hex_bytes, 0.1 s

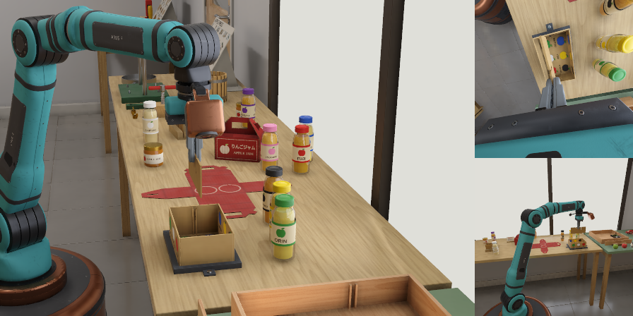R -86 438 1363, 0 100 0, 98 0 21, 2. Base. Camera 656, 0 31 95, 100 0 0

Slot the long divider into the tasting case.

80081087C800800800FFF800800800
